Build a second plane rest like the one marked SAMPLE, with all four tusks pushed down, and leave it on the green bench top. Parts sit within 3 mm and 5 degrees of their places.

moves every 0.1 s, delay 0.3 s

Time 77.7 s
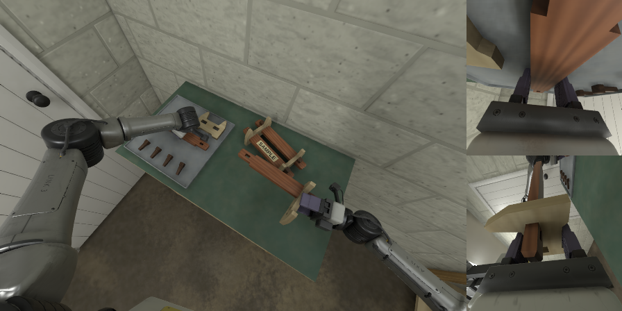C564 R549636277408501540501600499055e631612191 L439669363458587527447500415043e401594304 E515564

L509487482502483491500
L509490483502483491500
L510491483502483491500e494497498
L510491483502482492500
L510490483502482492500
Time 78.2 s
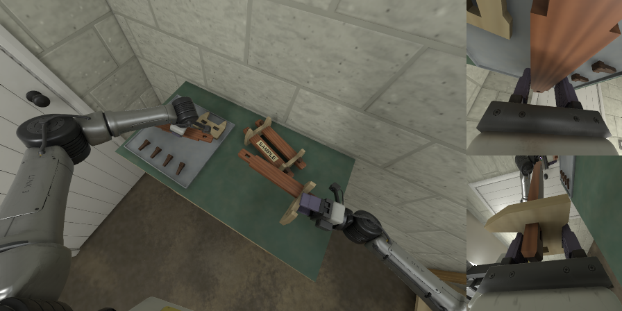C564 R549635277408501540501600499055e631612191 L442656356463590521468509406043e395589303 E515564

L510491482502483492500
L511491483501483492500
L511491483501482493500
L511491484501482493500
L511491484501482493500
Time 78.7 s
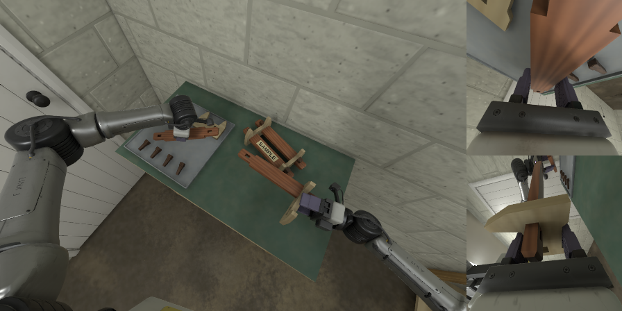C564 R549635277408501540501600499055e631612191 L447651347472595514502515401043e392588301 E515564

L511491484500482493500
L511492484499482494500
L510493485499483494500
L510493486499485495500
L510493487499485495500
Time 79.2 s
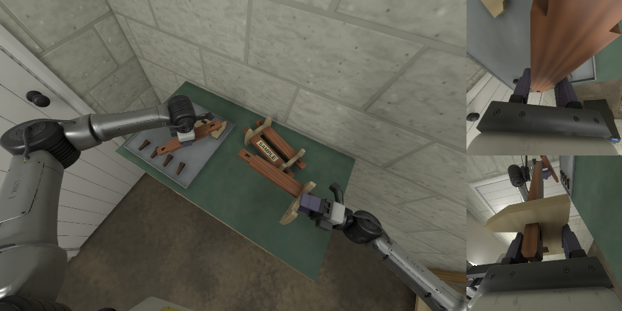C564 R549635277408501540501600499055e631612191 L453647338481598507536514408043e390589299 E515564

L511493487499484495500
L511493486498483495500
L512493485498482495500
L513493485497482495500
L514493485497482495500
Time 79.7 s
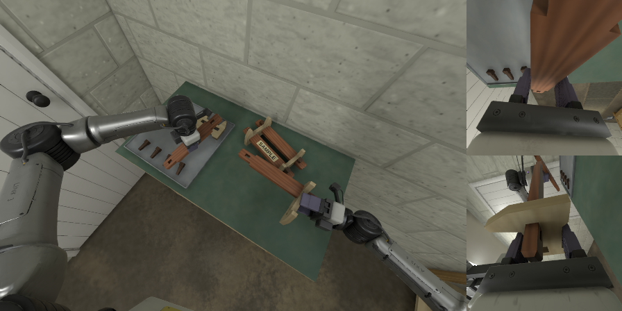C564 R549635277408501540501600499055e631612191 L459643331489599501562508422043e389591298 E515564

L513493486497483496500
L508496491498489498500
hold
hold
hold
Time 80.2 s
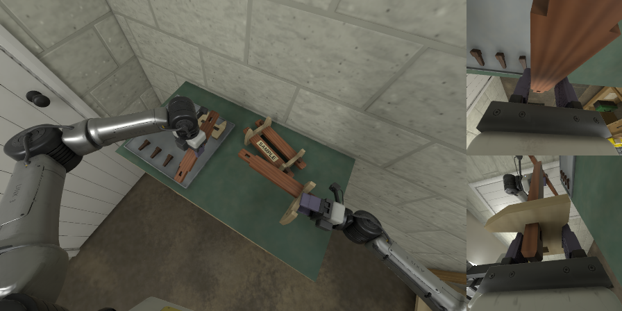C564 R549635277408501540501600499055e631612191 L465640323498600494584498446043e389593298 E515564

hold
L506497495499492498500
L511494489497484497500
L514494487496482496500
L513495488496484497500e502501501
L513495488495485497500
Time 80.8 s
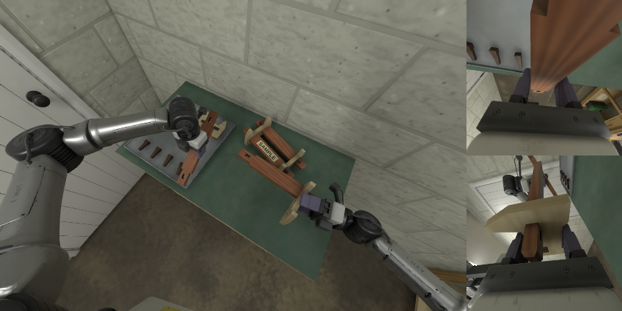C564 R549635277408501540501600499055e631612191 L467639321500600493588496453043e389593298 E515564

L513495488495485497500
L513496488495484497500
L514495488495483498500
L515495488494482498500
L516495487493482498500
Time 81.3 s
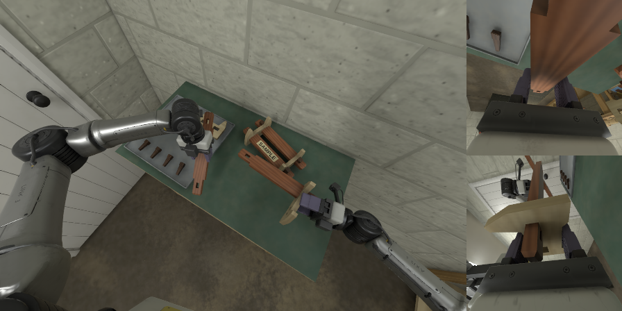C564 R549636277408501540501600499055e631612191 L474636315509599486598488482043e391595298 E515564

L516496487493482498500
L516495487493482499500
L516495488493482499500
L516495488492482499500
L516496488491483499500
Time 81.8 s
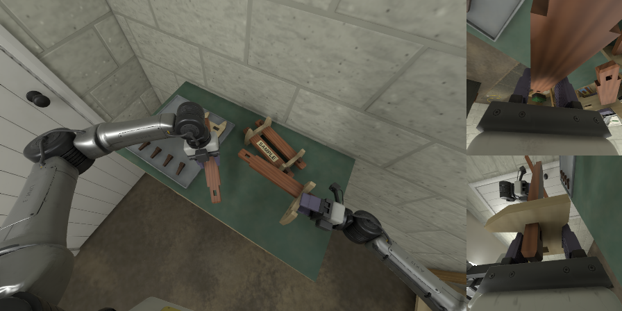C564 R549636277408501540501600499055e631612191 L482634308519596480597485516043e394598299 E515564

L516496488491483499500
L517496488492483499500
L517496488491483499500
L517497488491483500500
L519497488491483500500
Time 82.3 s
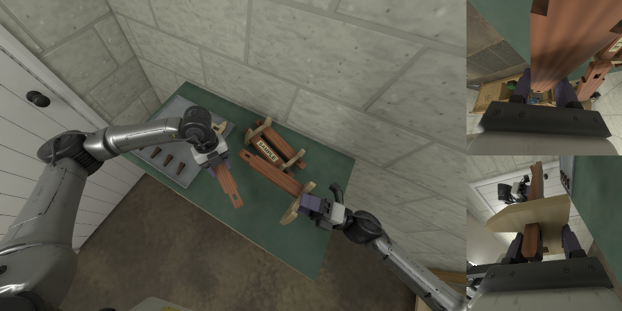C564 R549636277408501540501600499055e631612191 L490632302527592473587488548043e398601299 E515564

L525498488492485500500
L530501489493487499500
L533504491496492499500
L531506493498496500500e527506506
L519504496
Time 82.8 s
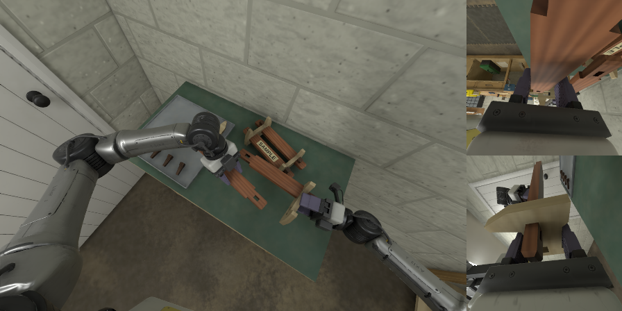C564 R549636277408501540501600499055e631612191 L500630295537588469568498573043e404606300 E515564

L507502499
hold
hold
hold
L504500497500501499500
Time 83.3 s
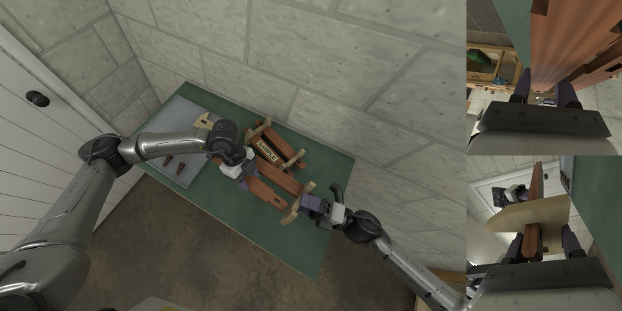C564 R549635277408501540501600499055e631612191 L512632292540586468562501579043e414608302 E515564

L509501493
L513501490
L514500490
L515499488
L516499487
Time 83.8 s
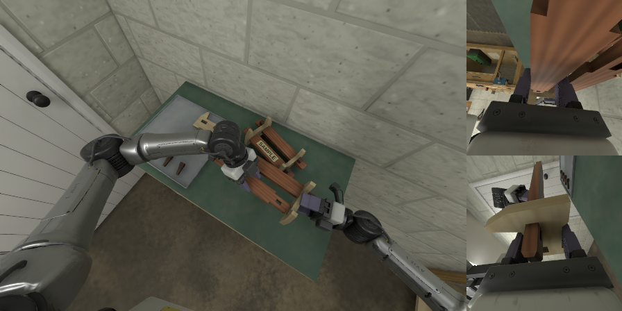C564 R549635277408501540501600499055e631612191 L514633291540586468562500578043e416609302 E515564

L516499487
L515499488
L511499491
L507500494
L503500498
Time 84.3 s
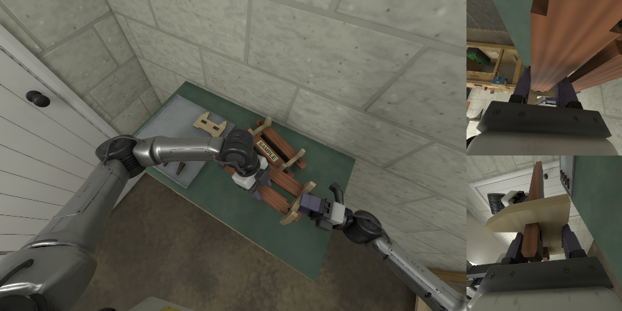C564 R549635277408501540501600499055e631612191 L522633285540586468562500578043e424611303 E515564

hold
hold
L501500499501500500511
hold
hold
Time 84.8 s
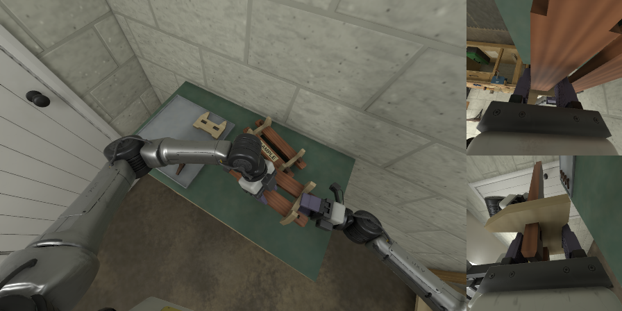C564 R549635277408501540501600499055e631612191 L525633282540586468562500578043e427611303 E515564

hold
L499498502
L493485506
L486473514500500500520
L483472529502500502500
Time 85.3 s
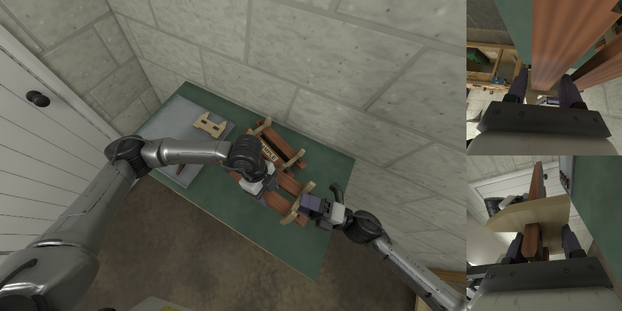C564 R549635277408501540501600499055e631612191 L526633282540586469562499578054e428611303 E515564

L484479542503499505500
L487488550504499507500
L489496554506499508500
L489499556506499508500
L489500557506498509500
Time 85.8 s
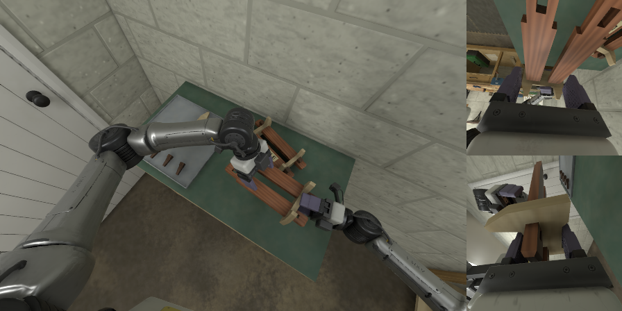C564 R549635277408501540501600499055e631612191 L519621295536589472562500579074e423603306 E515564

L488501557507498509500
L487503555507499509500
L484506554507499509500
L481510554508498510500
L477516551508498511500
